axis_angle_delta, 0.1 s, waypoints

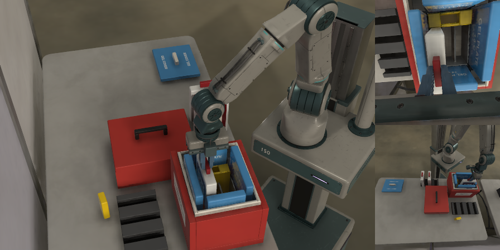R 440 -118 277, 0 1 -100, -77 64 0, 12. Base. Camera 1238 435 1391, -56 -44 -70, -61 79 -1

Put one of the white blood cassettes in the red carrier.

position: 0.1 0.0 -5.9; rotation: -0.46 0.89 0.05 0.2; gripper: 0.0
base: 0.0 0.0 0.0
